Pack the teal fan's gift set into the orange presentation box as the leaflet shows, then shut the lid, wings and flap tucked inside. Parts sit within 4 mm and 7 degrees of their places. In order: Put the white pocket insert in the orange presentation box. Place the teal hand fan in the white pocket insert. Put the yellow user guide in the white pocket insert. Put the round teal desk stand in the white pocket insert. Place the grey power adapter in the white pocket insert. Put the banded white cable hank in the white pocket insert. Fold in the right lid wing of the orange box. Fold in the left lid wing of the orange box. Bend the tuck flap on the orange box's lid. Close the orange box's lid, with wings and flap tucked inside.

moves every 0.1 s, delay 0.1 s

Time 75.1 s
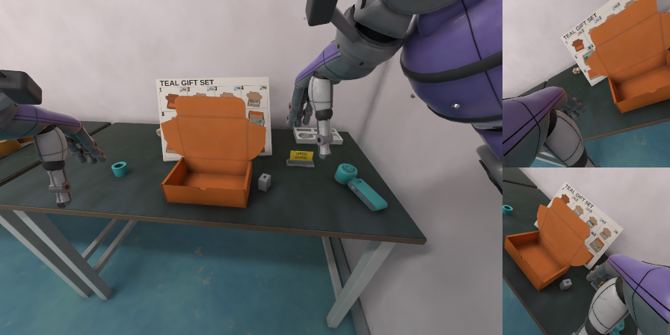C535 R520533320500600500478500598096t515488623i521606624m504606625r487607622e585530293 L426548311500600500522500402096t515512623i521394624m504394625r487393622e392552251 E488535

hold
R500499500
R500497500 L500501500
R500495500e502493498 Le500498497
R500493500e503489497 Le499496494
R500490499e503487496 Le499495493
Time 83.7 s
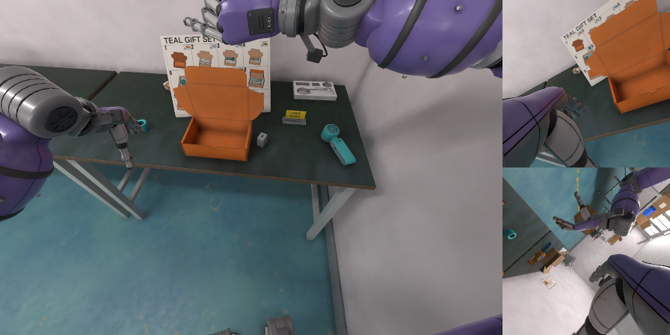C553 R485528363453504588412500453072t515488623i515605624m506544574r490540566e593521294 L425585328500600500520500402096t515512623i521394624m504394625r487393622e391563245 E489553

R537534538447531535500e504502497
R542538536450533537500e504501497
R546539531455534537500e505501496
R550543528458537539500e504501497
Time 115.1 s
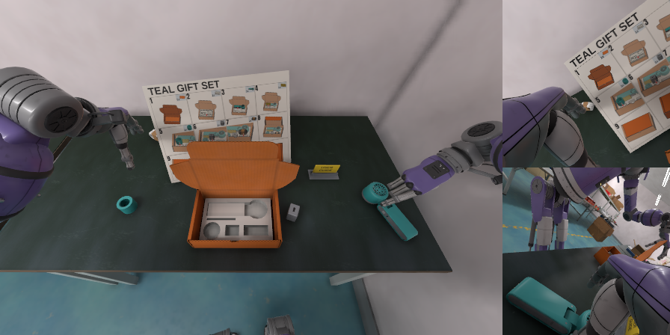C553 R598619310477597502412480457052t515501624i515592625m506544574r490540566e616539263 L425585328500600500520500402096t515512623i521394624m504394625r487393622e391563245 E489553

hold
hold
hold
Rt500506500i500495500
hold
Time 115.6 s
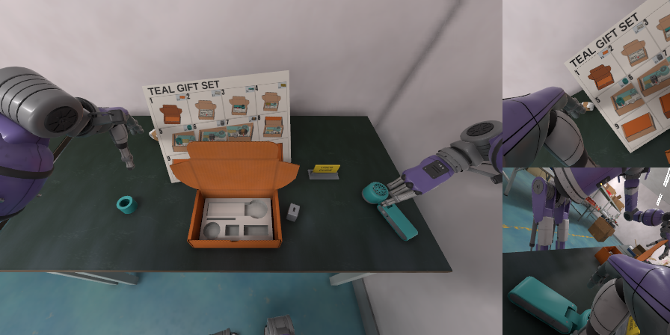C553 R598619310478598502412481457052t515501624i515592625m506544574r490540566e616539263 L425585328500600500520500402096t515512623i521394624m504394625r487393622e391563245 E489553

Rt500506500i500495500
Rt500505500i500495500
Rt500506500i500495500m500500499
Rt500502500i500498500m500499500
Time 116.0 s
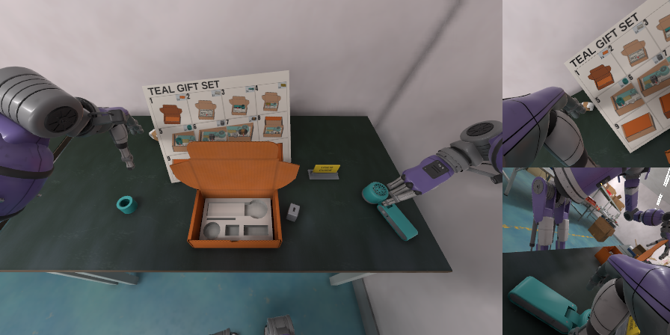C553 R598619310478598502412481457041t515508624i515585625m506544574r490540566e616539263 L425585328500600500520500402096t515512623i521394624m504394625r487393622e391563245 E489553

Rt500505500i500495500
Rt500500501i501500500m500500501
R500501500
R500504500t500498500i500502500
R501506500501500500500
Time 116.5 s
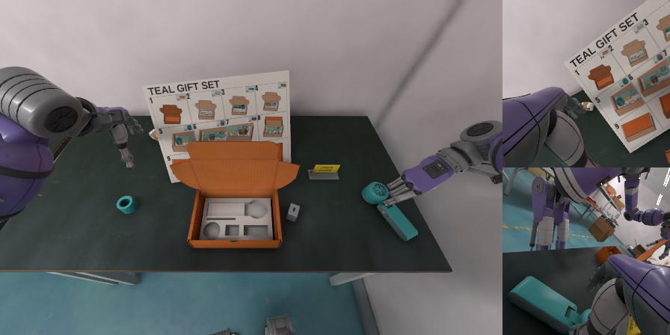C553 R598620310478598502412481457038t515511625i516583625m506544575r490540566e616539263 L425585328500600500520500402096t515512623i521394624m504394625r487393622e391563245 E489553

R501506500
R500506500
R500506500
R500506500
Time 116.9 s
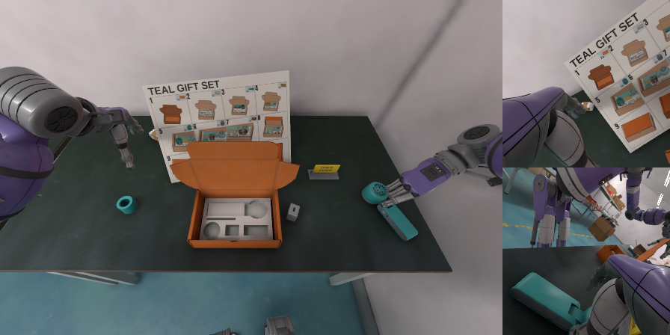C553 R598622310478598503412481457038t515510624i515583625m506544575r490540566e615541264 L425585328500600500520500402096t515512623i521394624m504394625r487393622e391563245 E489553

R500506500
R500506500
R500506500
R500506500500500499500
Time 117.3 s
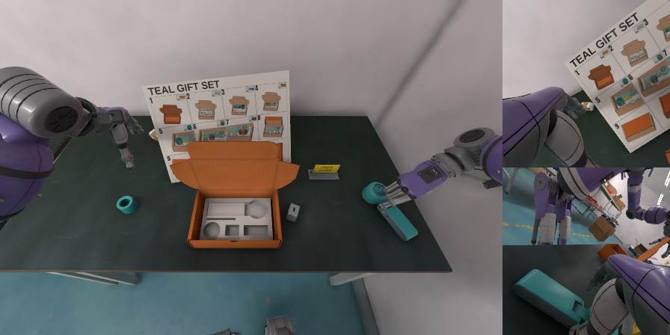C553 R598625310478598503412481457038t515510624i515583625m506544575r490540566e614542265 L425585328500600500520500402096t515512623i521394624m504394625r487393622e391563245 E489553

R500506500
R500506500
R500506500
R500506500
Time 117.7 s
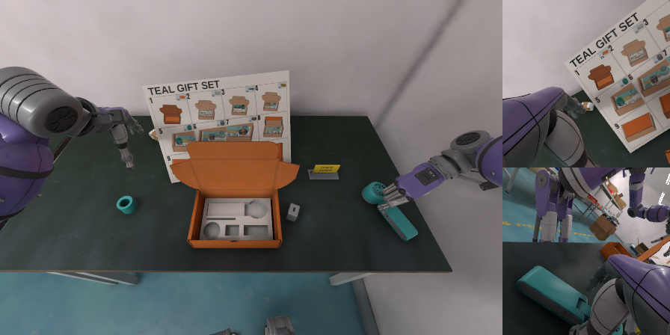C553 R598627310479598503412482457038t515510624i515583625m506544575r490540566e614544265 L425585328500600500520500402096t515512623i521394624m504394625r487393622e391563245 E489553

R500506500
R500504500
R500502500
hold
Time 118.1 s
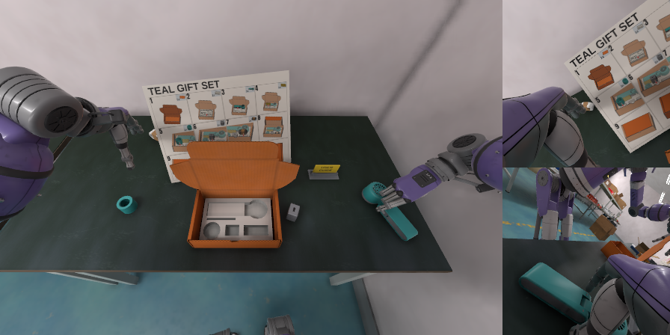C553 R598629310479598503412482457038t515510624i515583625m506544575r490540566e613545266 L425585328500600500520500402096t515512623i521394624m504394625r487393622e391563245 E489553

hold
Rt500503500i500497500
Rt500509500i500492500
Rt500512500i500488500
Rt500511500i500488500
Rt500510500i500493500
